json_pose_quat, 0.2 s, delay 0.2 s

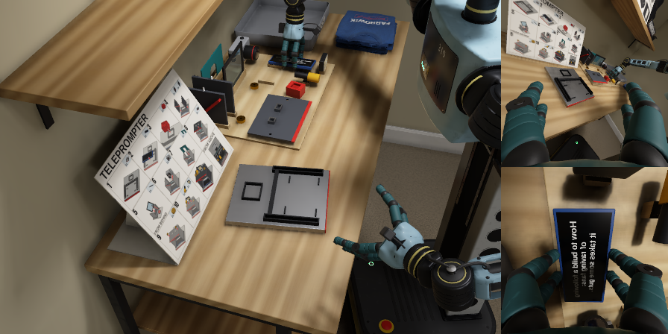R 374 -593 31, 6 17 -98, 34 92 18, 66, tips 19 -42 131, 19 40 131, -19 40 131, -19 -42 131. L 312 291 214, 48 -85 -20, -68 -51 53, 112, tips 19 66 131, 19 -66 131, -19 -66 131, -19 66 131. Base. Camera 521 958 1024, 1 -72 -69, -100 3 -5
{"right": {"position": [0.374, -0.593, 0.031], "rotation": [0.015, 0.177, 0.980, 0.090], "gripper": 0.066, "thumb": [0.019, -0.042, 0.131], "index": [0.019, 0.040, 0.131], "middle": [-0.019, 0.040, 0.131], "ring": [-0.019, -0.042, 0.131]}, "left": {"position": [0.312, 0.291, 0.214], "rotation": [0.459, 0.753, -0.185, 0.434], "gripper": 0.112, "thumb": [0.019, 0.066, 0.131], "index": [0.019, -0.066, 0.131], "middle": [-0.019, -0.066, 0.131], "ring": [-0.019, 0.066, 0.131]}, "base": [0.000, 0.000, 0.000]}

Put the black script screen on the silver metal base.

{"right": {"position": [0.379, -0.582, 0.075], "rotation": [0.013, 0.157, 0.983, 0.090], "gripper": 0.051, "thumb": [0.019, -0.024, 0.129], "index": [0.019, 0.011, 0.126], "middle": [-0.019, 0.012, 0.126], "ring": [-0.019, -0.012, 0.126]}}
